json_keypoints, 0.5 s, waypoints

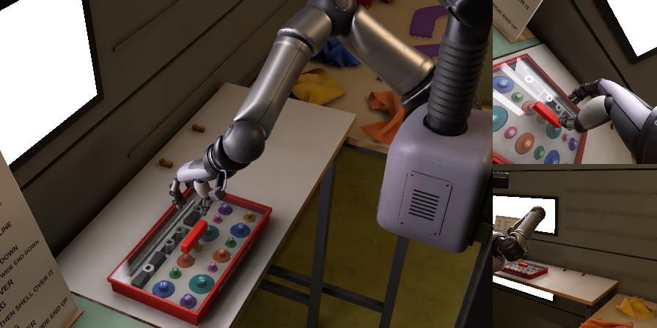R 445 139 131, 3 0 -100, 100 -2 3, 34, tips 13 16 104, 20 63 106, 6 63 105, -8 34 55. Base. Camera -40 882 914, 35 -71 -61, -89 -45 0
{"arm": {"points": [441.9, 138.5, 250.5, 418.1, 139.4, 129.7, 472.5, 138.3, 131.3], "thumb": [12.6, 15.9, 104.3], "index": [20.0, 62.8, 105.7], "middle": [5.7, 63.0, 105.4], "ring": [-8.2, 33.8, 55.3]}, "base": [0.0, 0.0, 0.000]}

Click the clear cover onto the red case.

{"arm": {"points": [442.2, 139.1, 267.2, 418.3, 140.0, 146.5, 472.6, 138.9, 148.0], "thumb": [12.7, 15.7, 104.3], "index": [20.1, 62.7, 105.7], "ring": [-8.1, 33.8, 55.4]}, "base": [0.1, 0.2, 0.000]}
